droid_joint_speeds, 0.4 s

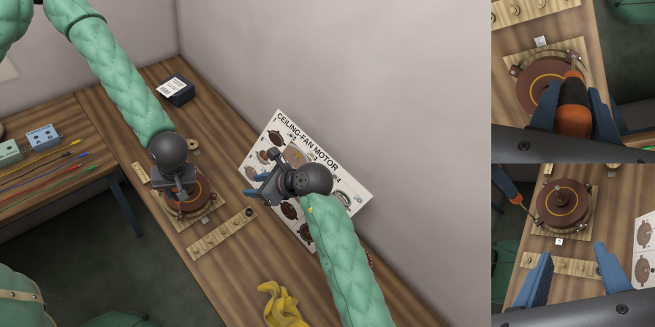R joints 68 35 -77 105 -78 65 -49, 691 48 1102, -22 62 -76, 94 35 1, 46. L joints 102 49 -124 134 -102 67 -31, 521 177 1036, 0 0 -100, -89 45 0, 29. Torso joints 843. Base. Camera 370 -218 1801, 41 40 -82, 79 -60 10

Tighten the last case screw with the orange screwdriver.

[0.00, 0.00, 0.00, 0.00, 0.00, 0.00, 0.00, 0.58, -0.11, 0.05, 0.14, 0.00, -0.03, 0.10, 2.01, 0.83, -0.004, 0.000, 0.000, 0.000]
